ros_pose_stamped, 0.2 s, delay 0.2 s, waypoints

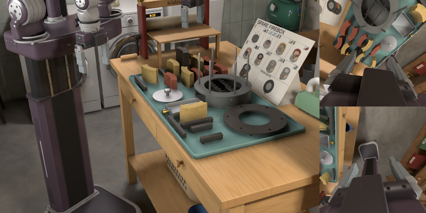R 328 -123 303, 0 0 -100, 0 -100 0, 94. L 323 436 324, 0 0 -100, 0 -100 0, 94. Base. Camera 1388 -950 792, -61 66 -45, 75 66 -4
right_pose: {position: {x: 0.3276, y: -0.1230, z: 0.3034}, orientation: {x: 1.000, y: 0.000, z: -0.001, w: 0.002}}
right_gripper: {position: 0.0940}
left_pose: {position: {x: 0.3231, y: 0.4358, z: 0.3237}, orientation: {x: 1.000, y: 0.000, z: -0.001, w: 0.001}}
left_gripper: {position: 0.0940}
base: {forward: 0.0000, left: 0.0000, turn_left: 0.000}

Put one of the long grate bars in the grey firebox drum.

right_pose: {position: {x: 0.3282, y: -0.1249, z: 0.3031}, orientation: {x: 1.000, y: 0.000, z: -0.001, w: 0.001}}
left_pose: {position: {x: 0.3235, y: 0.4335, z: 0.3245}, orientation: {x: 1.000, y: 0.000, z: 0.000, w: 0.000}}
base: {forward: 0.0690, left: 0.0107, turn_left: -0.184}
